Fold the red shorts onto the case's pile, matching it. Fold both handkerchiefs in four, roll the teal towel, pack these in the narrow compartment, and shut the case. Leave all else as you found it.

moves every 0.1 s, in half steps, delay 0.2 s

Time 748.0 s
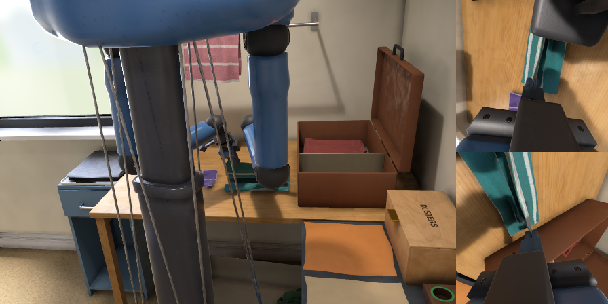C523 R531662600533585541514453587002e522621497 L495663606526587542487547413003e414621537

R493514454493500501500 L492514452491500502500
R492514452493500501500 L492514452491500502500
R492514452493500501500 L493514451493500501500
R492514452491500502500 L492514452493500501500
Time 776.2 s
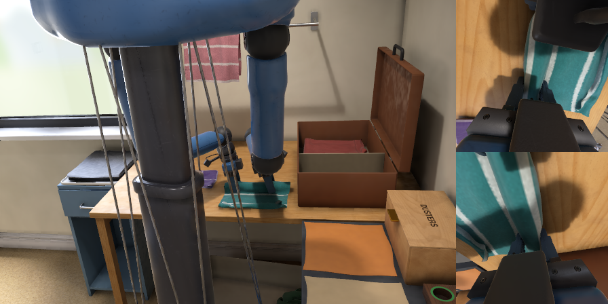C523 R530687596525597496516500599034e521620519 L495688602519598497484500401034e428621548

R500500500500500500497
R500500500500500500496 L500500500500500500490
R500498500500500500509 L500500500500500500490
L500500500500500500497
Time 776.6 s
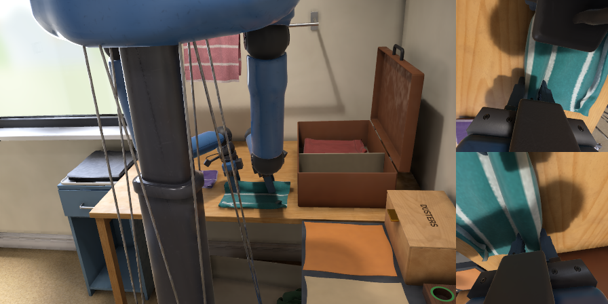C523 R530687596525597496516500599033e521620519 L495687602519598497484500401033e428621548

R500500500 L500500500500500500497
L500500500500500500510
R500500500500500500497
hold
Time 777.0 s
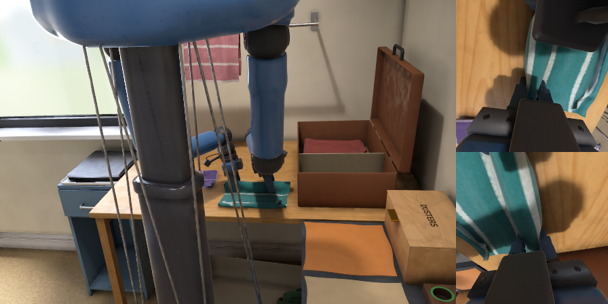C523 R530687596525597496516500599032e521620519 L495688602519598496484500401030e428621548

hold
hold
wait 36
R500500500502500499497 L500498500500500500497
R500498500502500499509 L500498500500500500509
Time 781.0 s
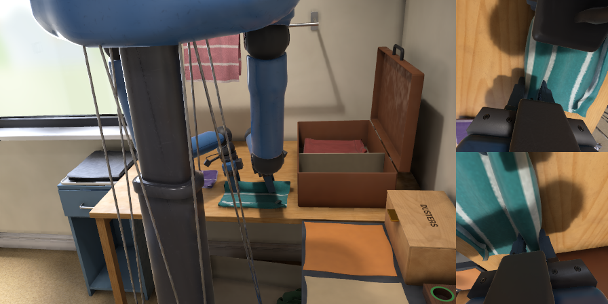C523 R530687596525597496516500599029e521620519 L495688602519598496484500401030e428621548

hold
hold
R500500500500500500490 L500500500500500500497
R500500500500500500490
